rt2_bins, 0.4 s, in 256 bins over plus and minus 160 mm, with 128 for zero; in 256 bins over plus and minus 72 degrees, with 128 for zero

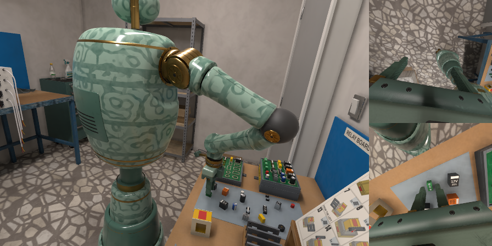R 177 -305 35, 0 0 -100, 99 16 0, 25. L 365 436 439, 0 -1 -100, 0 -100 1, 110. Base. Camera -448 -634 554, 74 59 -32, 64 -77 7

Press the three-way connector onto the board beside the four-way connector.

0 128 128 117 128 128 128 198 128 128 128 128 128 128 0 128 128 128
